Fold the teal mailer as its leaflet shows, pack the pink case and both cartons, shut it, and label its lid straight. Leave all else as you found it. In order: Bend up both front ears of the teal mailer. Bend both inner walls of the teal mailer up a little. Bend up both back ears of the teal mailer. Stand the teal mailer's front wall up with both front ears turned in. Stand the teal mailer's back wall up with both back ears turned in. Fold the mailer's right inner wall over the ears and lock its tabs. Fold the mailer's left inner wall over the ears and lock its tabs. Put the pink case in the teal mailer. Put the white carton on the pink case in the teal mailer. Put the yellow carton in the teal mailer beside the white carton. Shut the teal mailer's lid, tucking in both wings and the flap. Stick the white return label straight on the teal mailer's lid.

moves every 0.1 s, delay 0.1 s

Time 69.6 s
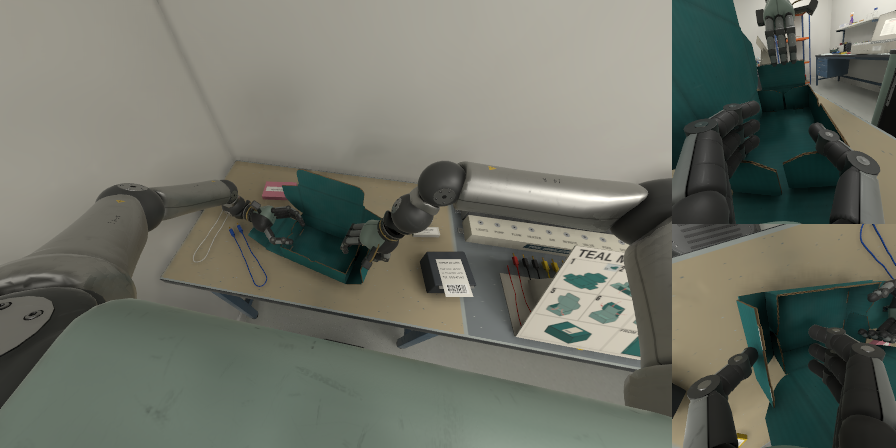C556 R513639326468594514415465539058t500461645i523536646m500537647r477536647e606561300 L466655347592506460460520411057t500539645i523464647m500464647r477463647e402587317 E511556

R459505520499500496500t500503499
R460512519499500496500
R468514516499500496500 Lr500500499
R492496504500500499500
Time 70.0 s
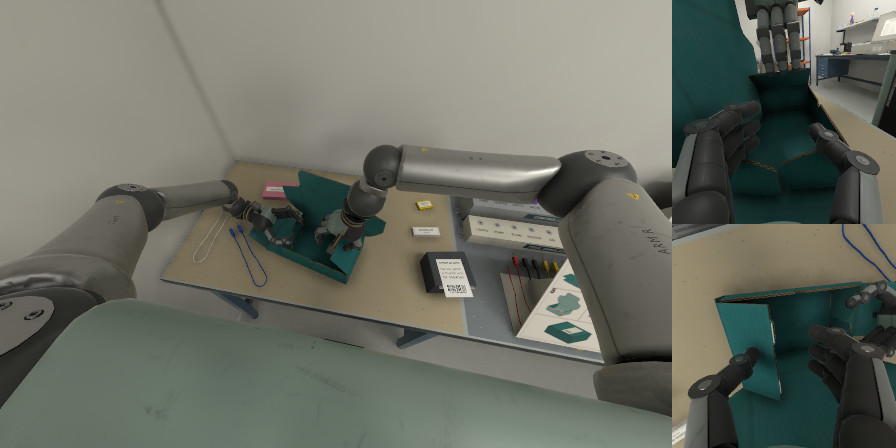C556 R497643333475596512413472540057t500462645i523536646m500537647r477536647e585561309 L467655347592506460460520411056t500538645i523464647m500464647r477464647e402587316 E511556

R518476492501500502500
R536474485501500503500 Lt500503499
R542484481501500504500e549491478
R543496480501500504500t500500501e551499472 Lr500499501
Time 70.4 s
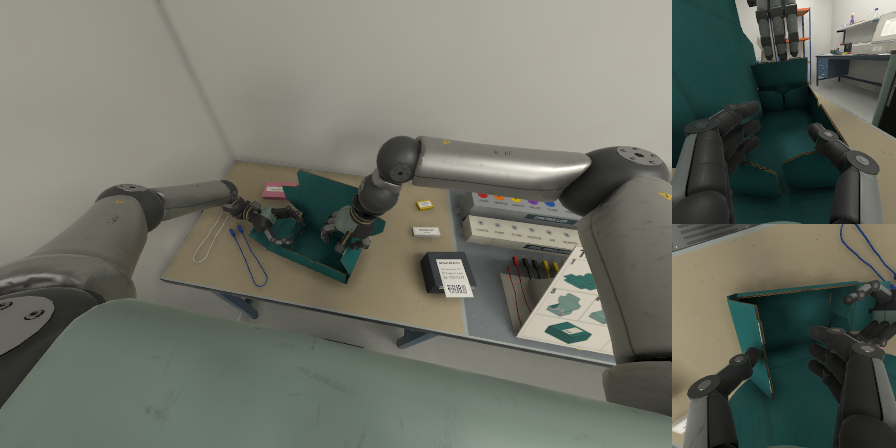C556 R509634328471595514414468540056t500463644i523536646m500537647r477536647e600557303 L466655347592506460460520410055t500537645i523464647m500464647r477464646e402587316 E511556

R544504480501500503500e549506467
R545508480501500503500t500499501e549508461
R544509480501500503500t500499500e548507456
R544510479501500503500e545506451 Lt500505501
